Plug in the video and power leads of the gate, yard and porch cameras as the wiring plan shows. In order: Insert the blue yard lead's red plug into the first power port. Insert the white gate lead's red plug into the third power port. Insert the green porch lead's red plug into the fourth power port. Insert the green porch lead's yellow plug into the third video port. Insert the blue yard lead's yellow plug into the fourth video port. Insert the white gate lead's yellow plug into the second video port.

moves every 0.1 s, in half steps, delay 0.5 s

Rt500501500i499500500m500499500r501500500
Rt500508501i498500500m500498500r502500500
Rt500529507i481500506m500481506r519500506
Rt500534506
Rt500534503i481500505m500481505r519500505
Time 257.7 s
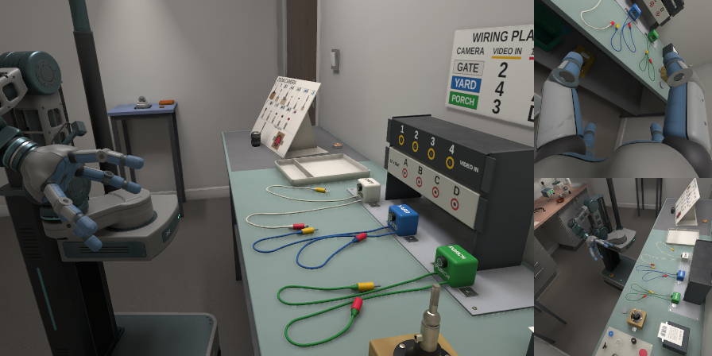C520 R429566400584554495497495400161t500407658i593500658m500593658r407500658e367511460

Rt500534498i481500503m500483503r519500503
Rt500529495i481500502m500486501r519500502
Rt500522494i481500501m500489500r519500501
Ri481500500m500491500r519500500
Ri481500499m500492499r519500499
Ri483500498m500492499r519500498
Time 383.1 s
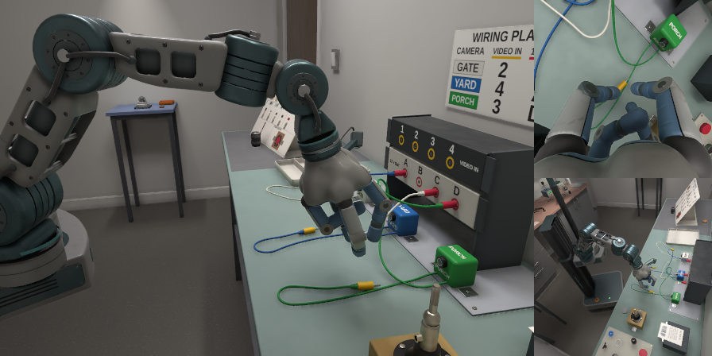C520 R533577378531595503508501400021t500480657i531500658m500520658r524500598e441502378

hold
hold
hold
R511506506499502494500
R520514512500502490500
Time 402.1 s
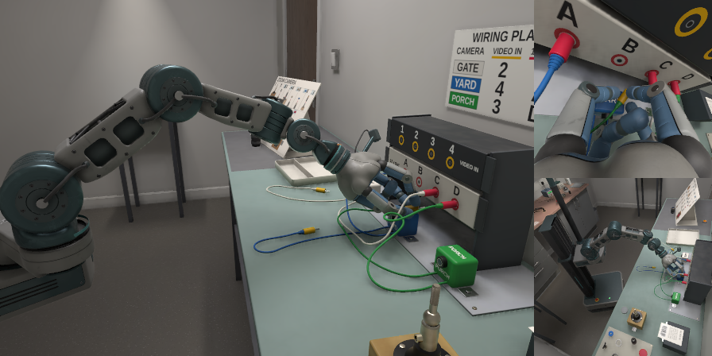C520 R571582423581556481470511405021t500480658i520500657m500519657r524500598e457519415

hold
Rt500505501m500496500
Rt500505500
Rt500506499m500496500
Rt500509497
Rt500510495m500496500
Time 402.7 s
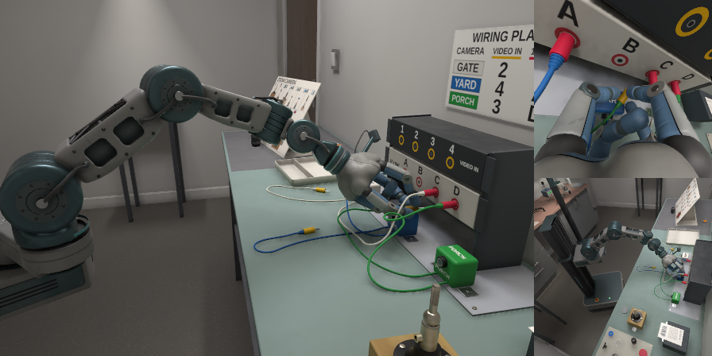C520 R571582423581555481470510405017t500482658i520500657m500518657r524500598e457519415

Rt500509495m500496500
Rt500505496m500496500
Rt500502497
Rt500499498m500494498
Rt500498499
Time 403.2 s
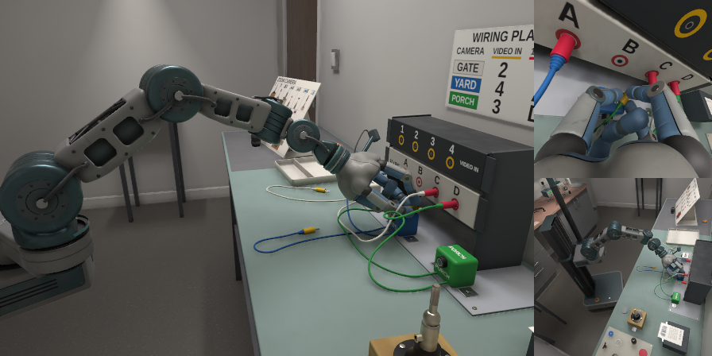C520 R571582423581555481470511405009t500488659i520500657m500516659r524500598e457519415

Rt500498500
hold
R500496502t500504501
R500490502t500505500m500495498
R493484503t500505500
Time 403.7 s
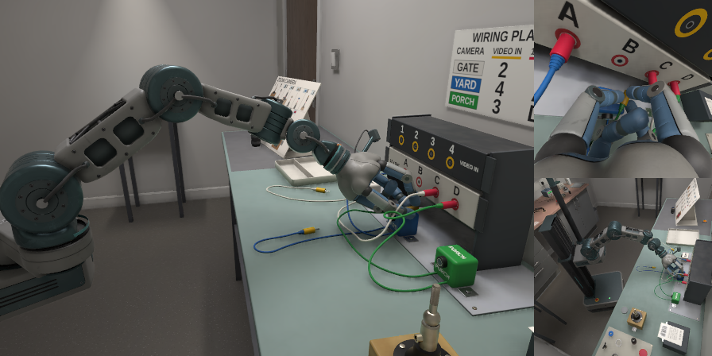C520 R571582423581555481470510405010t500489656i520500657m500518661r524500598e457519415

R485480503t500505499
R487486502
hold
Rt500503497m500494498
Rt500499498
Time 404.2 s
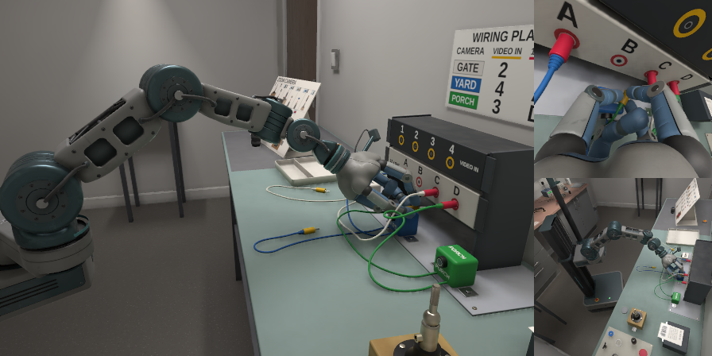C520 R571581423581556481470510405009t500488658i520500657m500516660r524500598e457518415

Rt500496499
hold
Rt500502500
Rt500506500
Rt500505500m500496498
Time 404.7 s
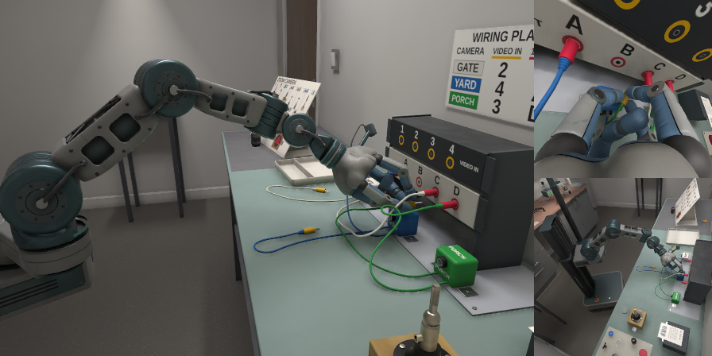C520 R569579424581556481470510405009t500489658i520500657m500517661r524500598e455516415

R498492502t500506499
R493476503t500507497m500494498
R487456504499494504500t500508496
R482436501496482509500
R483420495494472513500
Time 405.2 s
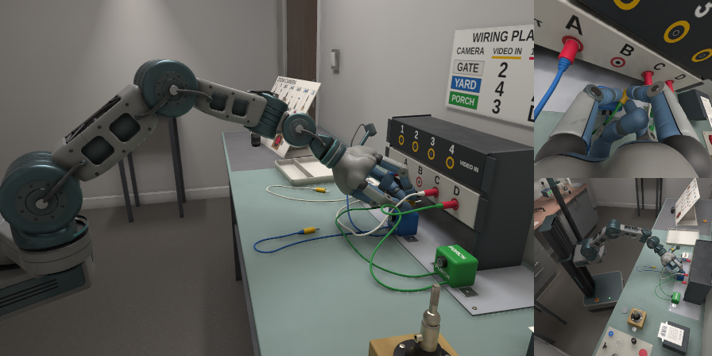C520 R569579424581556481470510405009t500487659i520500657m500515660r524500598e455516415

R487416492494468513500
R501424492493466515500
R520440491495466515500e511498463
R528462493495468513500
R527482495494470511500
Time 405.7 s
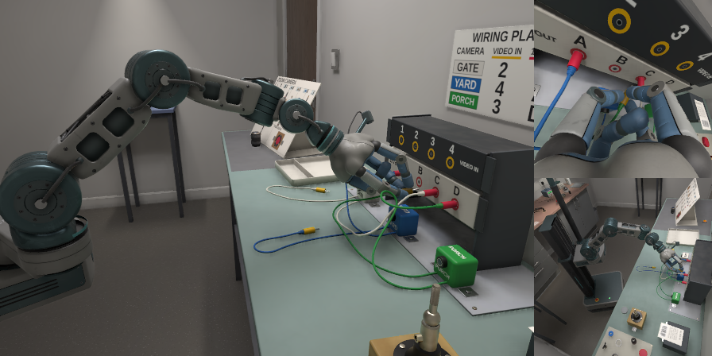C520 R566568424580559487478507403008t500490658i520500657m500517662r524500598e450508409

R518494499496478509500
R508500499
R502500498
hold
hold
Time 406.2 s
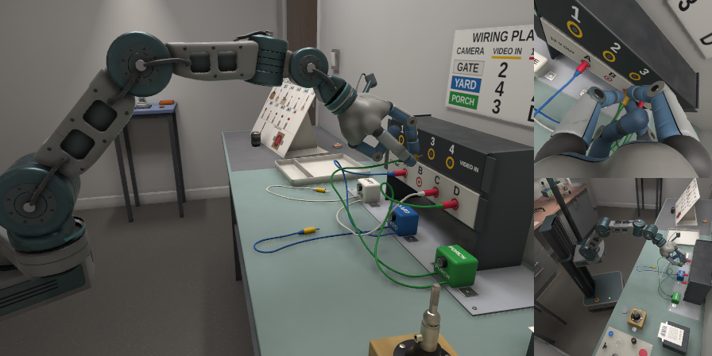C520 R568553423573568506507501400008t500490658i520500657m500517662r524500598e452507401

hold
hold
R503500505500508502500
R508500510499514504500
R510500510
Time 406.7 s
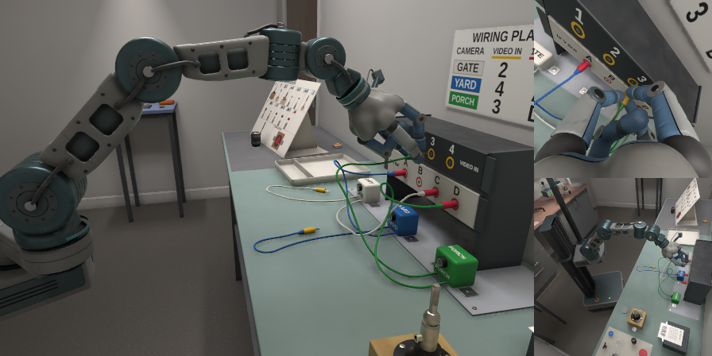C520 R570552423570570510514500401008t500490658i520500657m500517662r524500598e454508400

R509500504
R505500497500502500500
R502500500
hold
hold
hold
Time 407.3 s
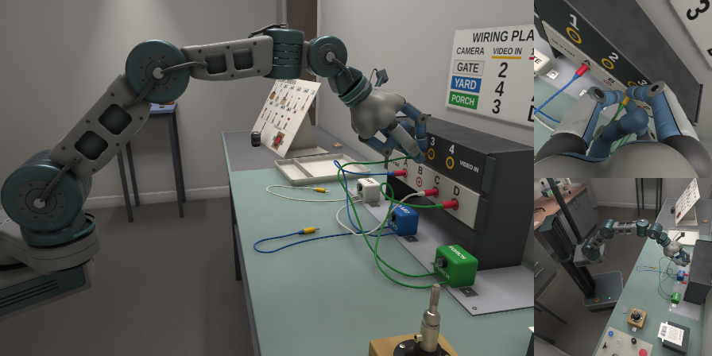C520 R572553425569572506508500400008t500490658i520500657m500517662r524500598e456509404

hold
hold
R502500500
R506500501
R508500501
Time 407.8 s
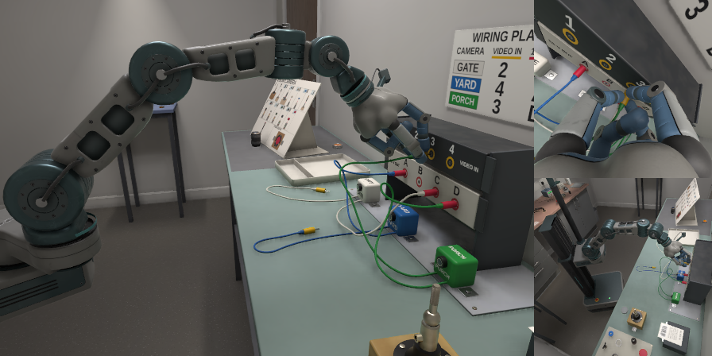C520 R572552424569572505507500400008t500490658i520500657m500517662r524500598e457510405

R508500501
hold
hold
R504500501
hold
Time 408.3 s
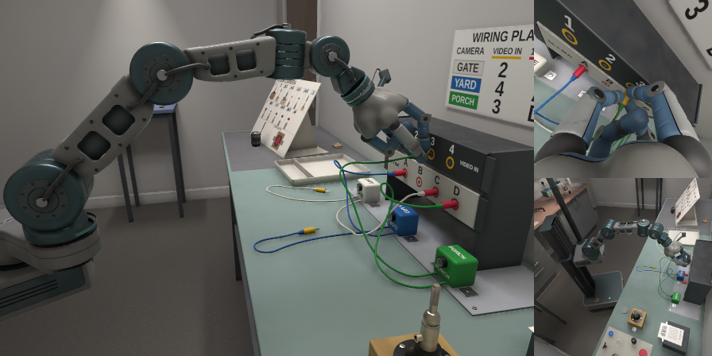C520 R573553424569572505507500400008t500490658i520500657m500517662r524500598e458510405

hold
R506500501
R508500501
hold
hold
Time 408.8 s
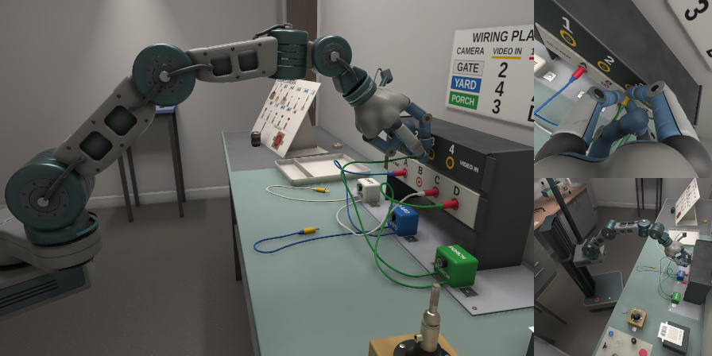C520 R573552424569572505507500400008t500490657i520500657m500517662r524500598e458510405

Rt500495499m500504500
hold
hold
Rt500495499m500504500
Rt500493501m500504500
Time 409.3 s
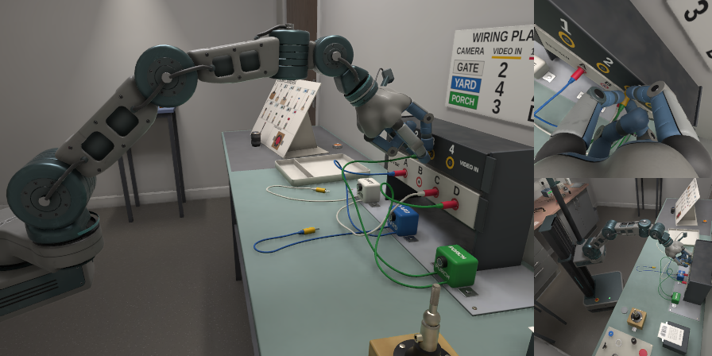C520 R574552424569572505507500400008t500491657i520500657m500517662r524500598e459511405

Rt500495501
Rm500504499
R500500500m500502499
Rm500500499
Rm500497498
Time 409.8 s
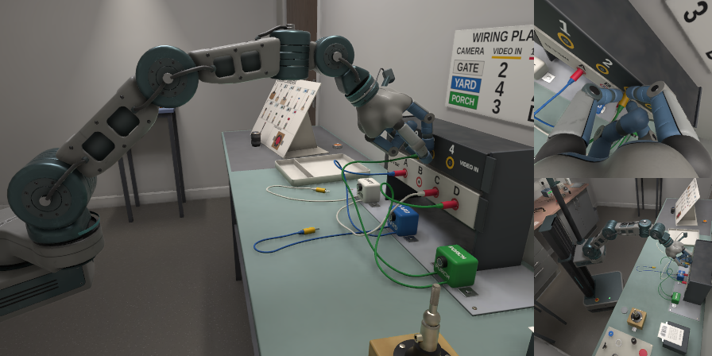C520 R575552425570572505507500400017t500485656i520500657m500521662r524500598e459511406

hold
Rm500497498
R498500500500500498500m500497498
R489502494500494488500m500497498
R478504488502488478500m500498499
R476506485504488478500
R485510495503490484500
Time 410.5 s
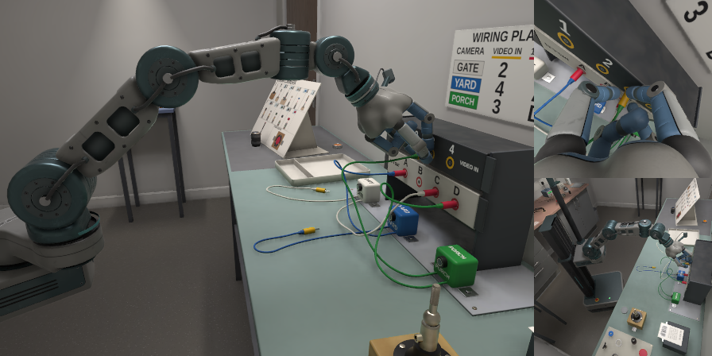C520 R575553425570572505507500400024t500480657i520500657m500523659r524500598e459511406

R493510503501494492500
hold
Ri498500500
hold
Ri497500499
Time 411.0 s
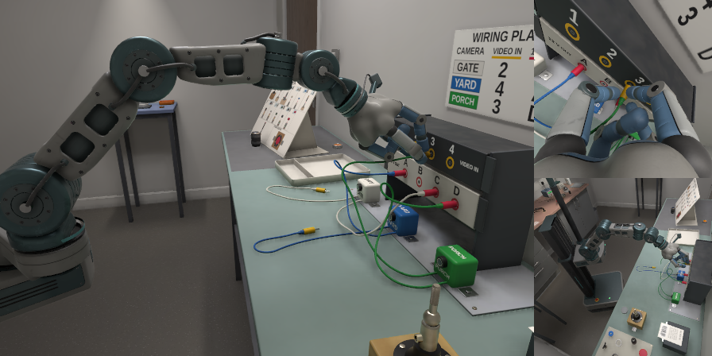C520 R571553422578562511514500401021t500480657i520500657m500520658r524500598e450507398

Ri496500499
Rt500510500i500500499m500493500
Ri502500499
Ri505500499m500493500
Rt500504500i506500500m500494500
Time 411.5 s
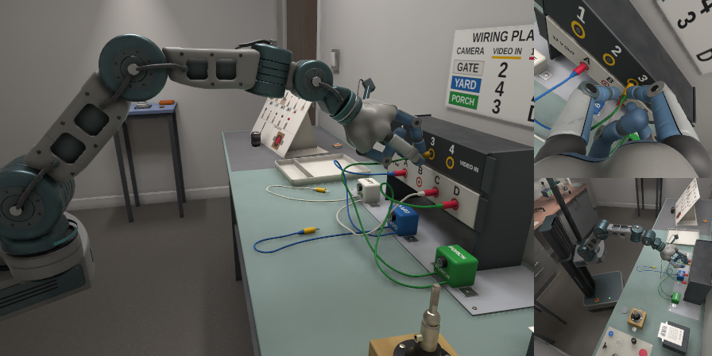C520 R571554423579560513516500401021t500480657i520500658m500520658r524500598e450507397

Rt500505500i503500501
Rt500505499i500500501m500494499
Rt500506499i498500501m500492498
Rt500506497m500489496
Ri498500500m500487494
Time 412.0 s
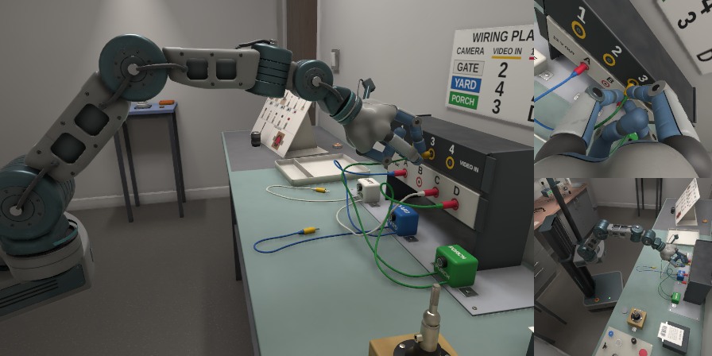C520 R571554423579560513516500401006t500489657i522500657m500514658r524500598e450507397

Rt500505494m500486492
Rt500504494m500487493
hold
hold
R501494504500500502500
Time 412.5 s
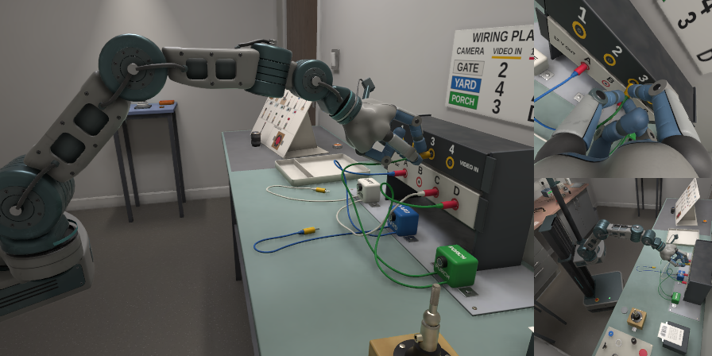C520 R570554423579560513516500401003t500490659i524500658m500512659r524500598e449507397

R503492507499500504500
R509492506
R517498505
R523500506500498500500t500503502m500501500
R526502505t500507501
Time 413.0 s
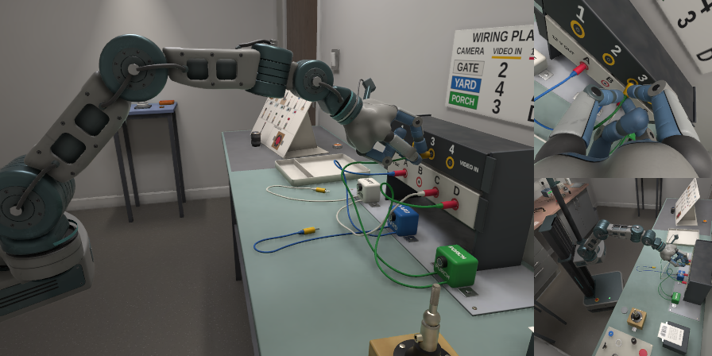C520 R571554423579560512515500401002t500488656i523500658m500509658r524500598e450507397

R521502506t500510500m500502499
Rt500510499m500499498
Rm500495497
Rt500504498m500488495
hold
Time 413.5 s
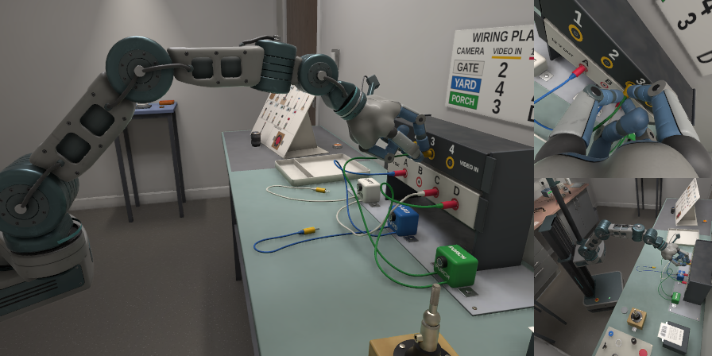C520 R573553423577562512516500401003t500489657i523500658m500510658r524500598e453508399

R519502495
R519502495
hold
R514500499
R508500501
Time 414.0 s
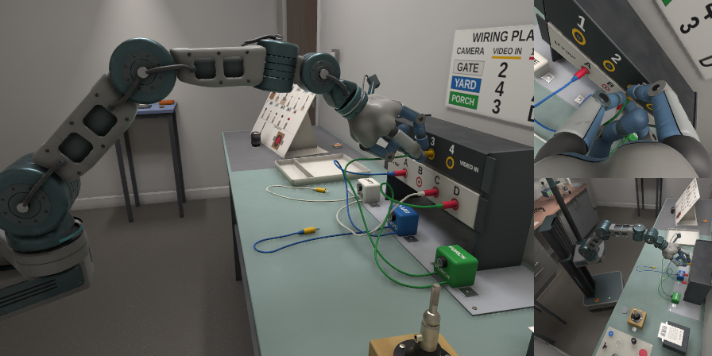C520 R572553425577563513517500401002t500495659i523500658m500516659r524500598e453508399

R504500503
R499500504
R498500502t500496498m500491497
R500500502t500490499m500489497
Rt500490499
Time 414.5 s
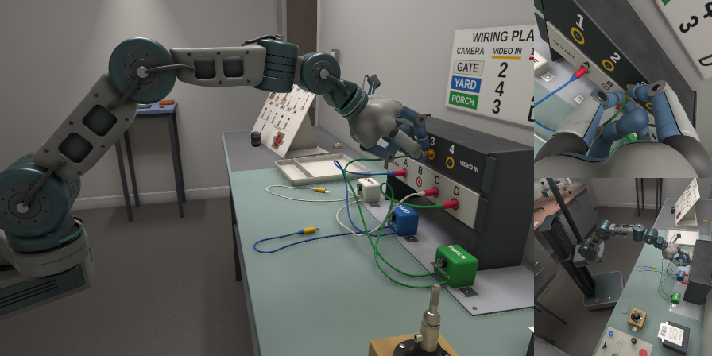C520 R572553424577562513516500401002t500493658i523500658m500514659r524500598e453508399

R499500506t500494499m500487495
Rt500503500m500486493
Rt500506500m500488493
Rt500506500m500491494
Rt500491500i508500499m500507500
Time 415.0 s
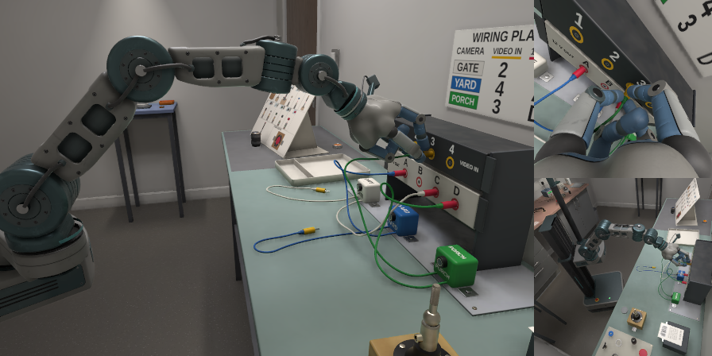C520 R572553424578562512516500401008t500485657i523500658m500511659r524500598e452508398

Rt500490498m500507500
Rt500490498m500507500
Rt500497500i503500500m500507500
Rt500501501m500508500
R500500498m500505500
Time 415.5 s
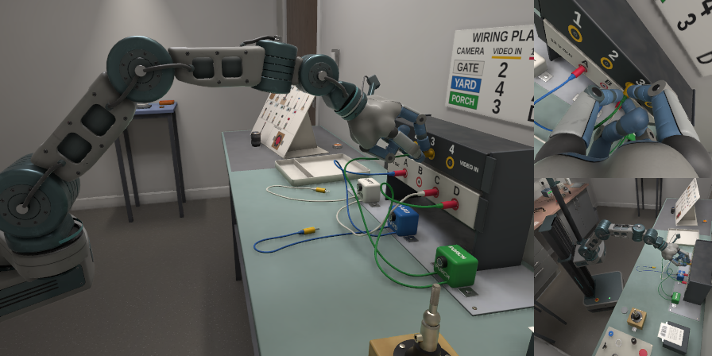C520 R572553423578562512515500401004t500487658i523500658m500510658r524500598e452508398

Rt500502501m500499500
R501500496m500497499
Rt500501500
hold
hold
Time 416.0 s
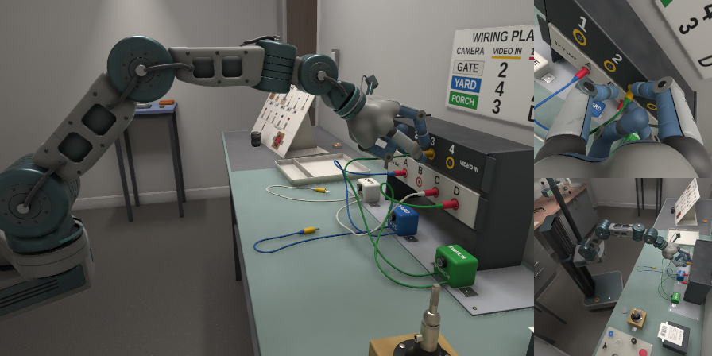C520 R572553425578562513516500401025t500478657i530500657m500522659r524500598e452507399

hold
R482486501497500508500
R462472499495498513500
R436464496496496520500
R414470492496496524500e454468483
R402484492493496525500e446470482
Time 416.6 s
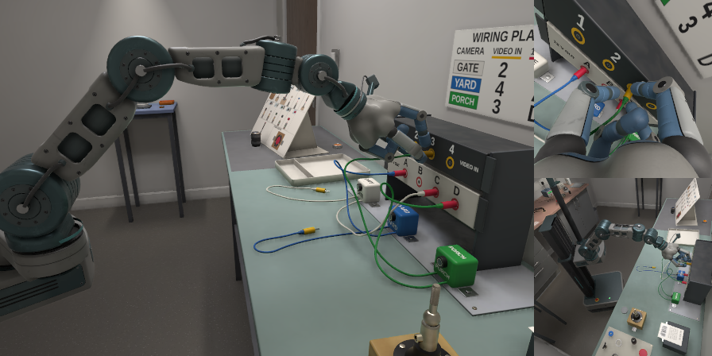C520 R572553424578562513516500401021t500480657i530500657m500520658r524500598e452508398

R398498493493496525500
R399516498493496525500
R403528498493496525500
R407542499493494527500
R413554500493496527500
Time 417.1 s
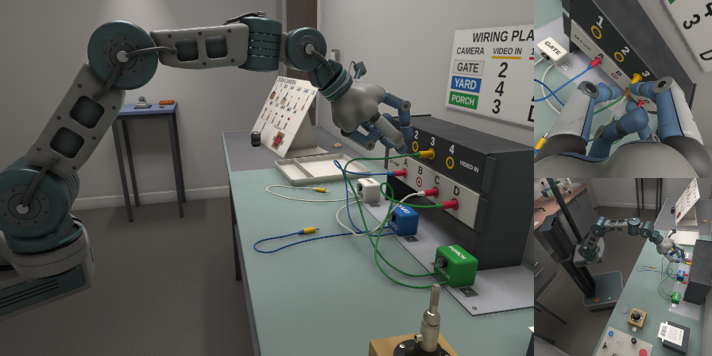C520 R557547423567573512519499402021t500480657i530500657m500520658r524500598e442500396

R422566504493496525500
R430576505495496526500
R446586504495496526500
R462592505493496525500
R480590507493494525500
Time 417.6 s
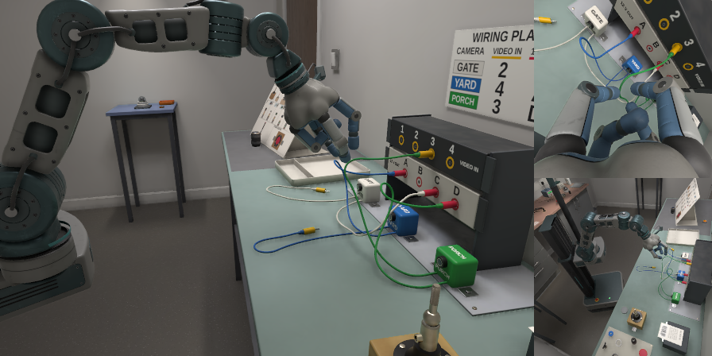C520 R530554423549586510523498403021t500480657i530500657m500520658r524500598e429494393

R495582505493494525500e555536520
R504564503496496522500
R506544503497498518500
R506522503
hold
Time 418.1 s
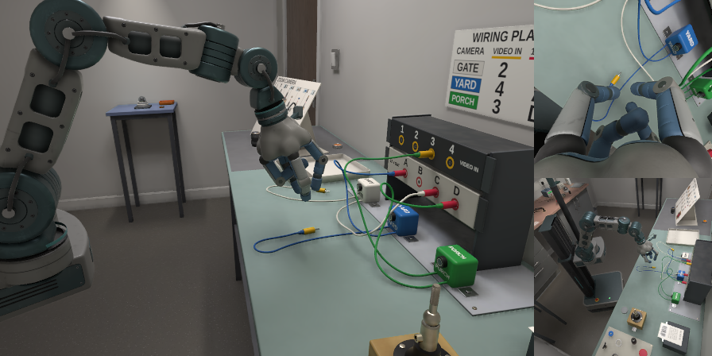C520 R515574424531595507526499404021t500480657i530500657m500520658r524500598e430495394

R498498498500500500500
hold
R500500500
R502502502500500502500
R511508508499498506500
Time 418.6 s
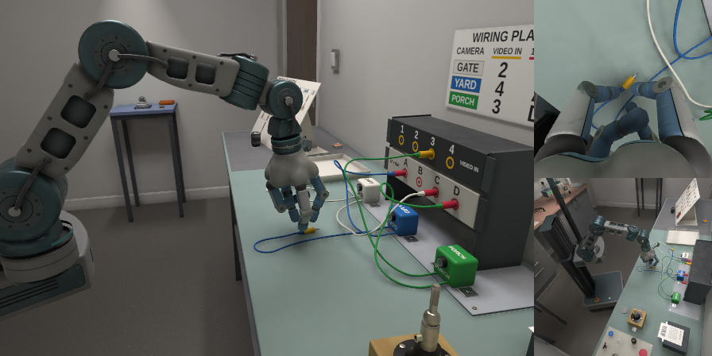C520 R515589425513599504530500405021t500480657i530500657m500520658r524500598e442502398

R519514516496496509500
R521516516495496513500
R514516513495498513500
R507514505496498509500
R504512503497500508500
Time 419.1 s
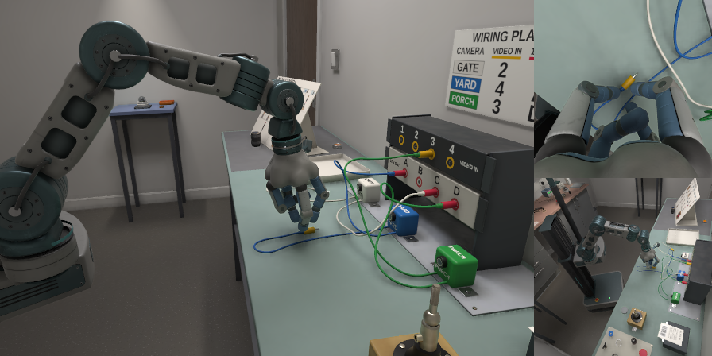C520 R515589425513599504530500405021t500480657i530500657m500520658r524500598e442502398

R504510501497500508500
R504508501497500506500
R502506500499500504500
hold
hold
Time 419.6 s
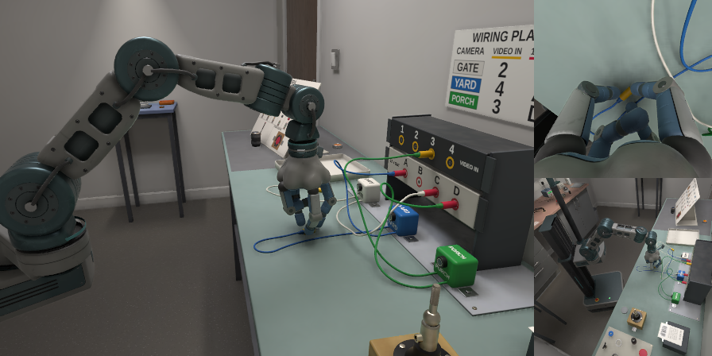C520 R519593428502600501533500405021t500480657i530500657m500520658r524500598e453509404

Ri499500501
Rt500505501m500496500
hold
Rt500505501
Rt500505499i500500499m500496500
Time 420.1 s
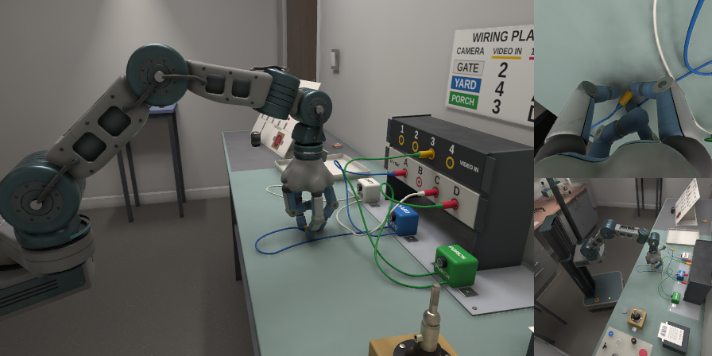C520 R519594428498600499532500405021t500480657i531500657m500520658r524500598e455510405

Rt500504499i501500499
Ri503500499m500496500
Rt500504499
Rt500505499m500496500
Rt500506498i500500501
Rt500506497i498500501
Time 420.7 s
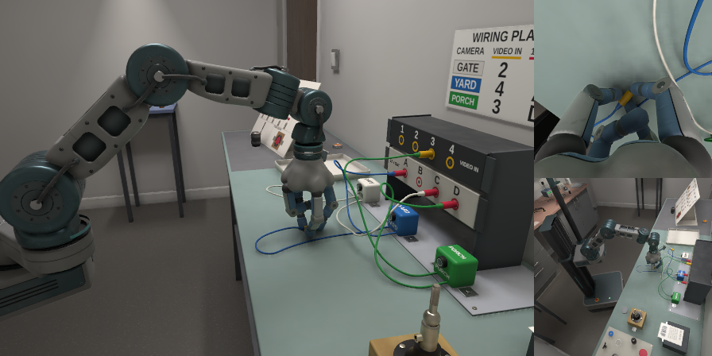C520 R519594428498600500532500405011t500486658i530500658m500516658r524500598e455510405

R500502500i497500501m500495499
Rt500505496i496500500
hold
hold
hold
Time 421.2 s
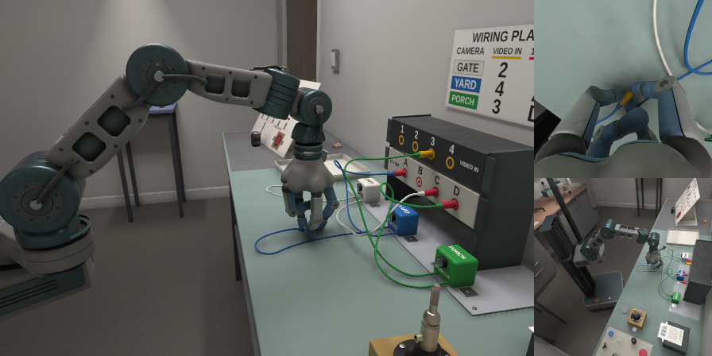C520 R519594428498600499532500405009t500488658i533500657m500516660r524500598e455510405

R496502499505502485500
R494502499510506469500
R492502497513506464500t500499502i502500499
R494504497513506464500i503500499
R494504499513506464500t500500502
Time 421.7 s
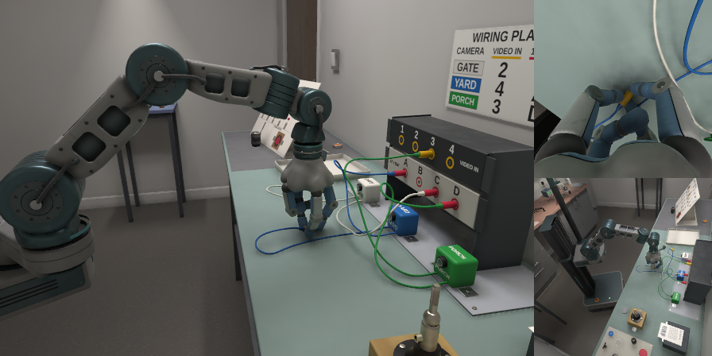C520 R519594428498600499532500405008t500489657i530500658m500516661r524500598e455510405

R494504501513506462500t500503500i501500500
R494506501511506461500t500505497i499500500
R494506499511506461500t500506496e450494483
R494508499511506463500t500505496
R494508499509506463500t500505496
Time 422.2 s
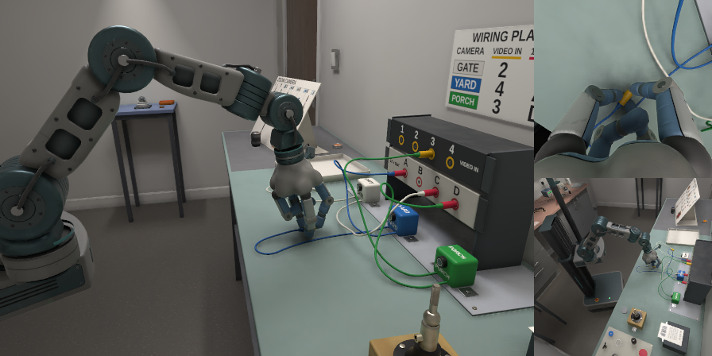C520 R519594428523597506528499404010t500486659i531500657m500515660r524500598e442503399

R496508501509506463500t500506495
R496508501508506465500t500507496
R496506499506504477500
Rt500506499
Rt500505500
